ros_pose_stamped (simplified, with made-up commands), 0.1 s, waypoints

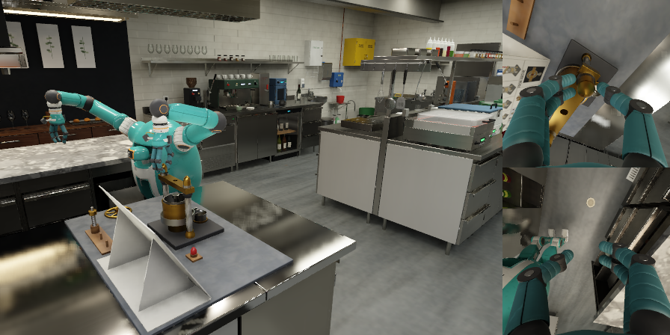R 364 -381 257, -1 -1 -100, 16 -99 0, 37, tips 0 -28 145, 12 26 147, -12 27 147. L 387 491 264, 0 0 -100, -97 -25 0, 31, tips 0 24 145, 12 -23 146, -12 -23 146. Base. Camera 1219 1501 658, -78 -55 -30, -58 82 0
right_pose: {position: {x: 0.3643, y: -0.3815, z: 0.2572}, orientation: {x: 0.997, y: 0.082, z: -0.003, w: 0.003}}
right_gripper: {position: 0.0374}
right_thumb: {thumb_x: 0.0000, thumb_y: -0.0279, thumb_z: 0.1455}
right_index: {index_x: 0.0115, index_y: 0.0264, index_z: 0.1467}
right_middle: {middle_x: -0.0115, middle_y: 0.0268, middle_z: 0.1466}
left_pose: {position: {x: 0.3871, y: 0.4905, z: 0.2637}, orientation: {x: -0.790, y: 0.614, z: -0.001, w: 0.001}}
left_gripper: {position: 0.0306}
left_thumb: {thumb_x: 0.0000, thumb_y: 0.0244, thumb_z: 0.1450}
left_index: {index_x: 0.0115, index_y: -0.0232, index_z: 0.1464}
left_middle: {middle_x: -0.0115, middle_y: -0.0234, middle_z: 0.1463}
base: {forward: 0.0000, left: 0.0000, turn_left: 0.000}

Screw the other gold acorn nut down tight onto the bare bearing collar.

right_pose: {position: {x: 0.3646, y: -0.3826, z: 0.2575}, orientation: {x: 0.997, y: 0.082, z: -0.003, w: 0.003}}
right_gripper: {position: 0.0378}
right_thumb: {thumb_x: 0.0000, thumb_y: -0.0282, thumb_z: 0.1454}
right_index: {index_x: 0.0115, index_y: 0.0265, index_z: 0.1466}
right_middle: {middle_x: -0.0115, middle_y: 0.0267, middle_z: 0.1466}
left_pose: {position: {x: 0.3876, y: 0.4895, z: 0.2648}, orientation: {x: -0.971, y: 0.239, z: -0.001, w: -0.001}}
left_gripper: {position: 0.0314}
left_thumb: {thumb_x: 0.0000, thumb_y: 0.0242, thumb_z: 0.1450}
left_index: {index_x: 0.0115, index_y: -0.0229, index_z: 0.1464}
left_middle: {middle_x: -0.0115, middle_y: -0.0236, middle_z: 0.1462}
base: {forward: 0.0004, left: -0.0001, turn_left: 0.000}
